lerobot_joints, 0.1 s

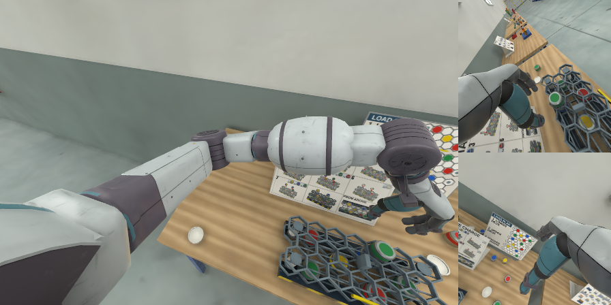R joints 17 107 18 90 105 -76 6, 565 -635 619, 0 0 -100, 100 0 0, 119, tips 21 -14 152, 30 130 154, 6 130 155. L joints 77 3 -72 106 64 -75 6, 445 -328 238, 1 0 -100, -3 100 0, 65, tips 21 -15 153, 34 -101 154, 9 -101 155. Torso joints 545. Base. Head 20 46. Camera 134 27 675, 65 24 -72, 34 -94 0
{"right_j1.pos": 17.2, "right_j2.pos": 107.3, "right_j3.pos": 18.1, "right_j4.pos": 90.1, "right_j5.pos": 105.4, "right_j6.pos": -75.5, "right_j7.pos": 5.7, "right_grip.pos": 100, "right_thumb_x.pos": 21.3, "right_thumb_y.pos": -13.6, "right_thumb_z.pos": 151.9, "right_index_x.pos": 30.0, "right_index_y.pos": 129.6, "right_index_z.pos": 153.6, "right_middle_x.pos": 5.7, "right_middle_y.pos": 130.3, "right_middle_z.pos": 154.5, "left_j1.pos": 76.5, "left_j2.pos": 3.4, "left_j3.pos": -71.9, "left_j4.pos": 106.4, "left_j5.pos": 63.7, "left_j6.pos": -74.7, "left_j7.pos": 6.1, "left_grip.pos": 55, "left_thumb_x.pos": 20.9, "left_thumb_y.pos": -15.3, "left_thumb_z.pos": 153.3, "left_index_x.pos": 34.1, "left_index_y.pos": -100.7, "left_index_z.pos": 154.2, "left_middle_x.pos": 9.1, "left_middle_y.pos": -101.1, "left_middle_z.pos": 154.7, "t1.pos": 545.2, "forward.pos": 0.0, "left.pos": 0.0, "turn_left.pos": 0.0, "pan.pos": 19.9, "tilt.pos": 46.0}

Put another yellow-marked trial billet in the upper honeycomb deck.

{"right_j1.pos": 17.3, "right_j2.pos": 107.3, "right_j3.pos": 18.1, "right_j4.pos": 90.1, "right_j5.pos": 105.3, "right_j6.pos": -75.5, "right_j7.pos": 5.6, "right_grip.pos": 100, "right_thumb_x.pos": 21.2, "right_thumb_y.pos": -13.5, "right_thumb_z.pos": 151.9, "right_index_x.pos": 30.0, "right_index_y.pos": 129.5, "right_index_z.pos": 153.6, "right_middle_x.pos": 5.7, "right_middle_y.pos": 130.2, "right_middle_z.pos": 154.5, "left_j1.pos": 79.2, "left_j2.pos": 6.1, "left_j3.pos": -68.9, "left_j4.pos": 104.4, "left_j5.pos": 67.8, "left_j6.pos": -75.9, "left_j7.pos": 3.8, "left_grip.pos": 56, "left_thumb_x.pos": 21.1, "left_thumb_y.pos": -15.3, "left_thumb_z.pos": 153.3, "left_index_x.pos": 34.1, "left_index_y.pos": -101.2, "left_index_z.pos": 154.2, "left_middle_x.pos": 9.0, "left_middle_y.pos": -101.6, "left_middle_z.pos": 154.7, "t1.pos": 545.3, "forward.pos": 0.0, "left.pos": 0.1, "turn_left.pos": 0.0, "pan.pos": 19.9, "tilt.pos": 46.0}
